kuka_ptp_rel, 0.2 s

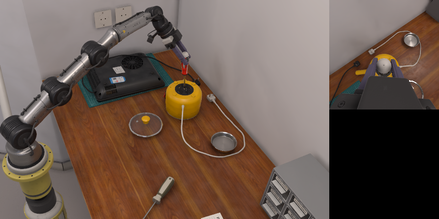R joints -20 63 -5 27 -30 74 66, 703 135 1037, 49 -33 -81, -65 -75 -9, 33. Camera 56 -957 1934, 33 65 -69, 90 -42 3

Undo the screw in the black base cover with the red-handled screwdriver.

PTP_REL {A1 0.30, A2 -3.11, A3 1.73, A4 4.18, A5 0.24, A6 -3.87, A7 -1.05}
GRIP(0.0)
